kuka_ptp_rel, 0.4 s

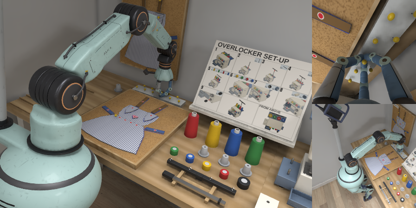R joints 1 52 66 0 54 0, 615 -15 14, -1 0 -100, 100 -3 -1, 0, tips 0 -6 145, 7 3 145, -5 3 144. Torso joints 262. Base. Camera -525 -574 668, 78 40 -49, 50 -86 9

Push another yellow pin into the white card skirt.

PTP_REL {A1 0.00, A2 0.08, A3 0.01, A4 0.00, A5 -0.10, A6 0.00}
